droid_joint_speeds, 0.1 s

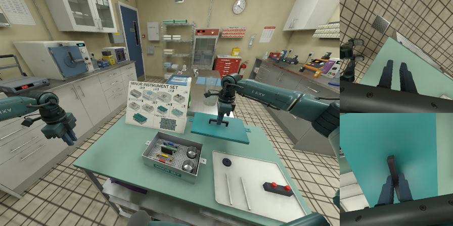R joints 90 58 -86 84 -91 93 -33, 511 -369 155, 1 -1 -100, 86 -50 1, 11. L joints 103 44 -115 70 -76 78 107, 562 337 124, 1 0 -100, 99 -11 1, 16. Torso joints 431. Base. Camera 116 -20 518, 81 -18 -56, -22 -98 0

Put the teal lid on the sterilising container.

[-0.05, 0.11, 0.04, 0.89, 0.03, 0.01, 0.78, 1.00, -0.01, 0.00, 0.00, -0.01, 0.00, 0.00, -0.01, 0.86, 0.000, 0.000, 0.000, 0.00]
